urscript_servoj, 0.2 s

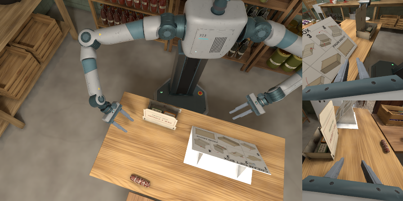R joints 7 81 -32 100 -57 46 -75, 492 -449 113, 30 62 -72, 90 -44 -1, 69. L joints 24 74 -55 133 -102 31 -26, 417 202 145, 26 -72 -64, -94 -34 0, 30. Torso joints 800. Base. Camera 873 -321 1305, -42 1 -91, -2 100 2
servoj([0.1165, 1.4191, -0.5499, 1.7428, -1.0024, 0.7985, -1.3112]) # right
rq_move(117) # right
servoj([0.4145, 1.2986, -0.9597, 2.3206, -1.7734, 0.5481, -0.4577]) # left
rq_move(196) # left
set_torso([0.800])
set_base([0.000, 0.000, 0.0000])

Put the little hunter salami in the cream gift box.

servoj([0.3321, 1.2342, -0.5783, 1.5968, -1.1945, 0.9369, -1.1671]) # right
rq_move(111) # right
servoj([0.4141, 1.2987, -0.9600, 2.3194, -1.7710, 0.5469, -0.4606]) # left
set_base([0.000, 0.000, 0.0005])
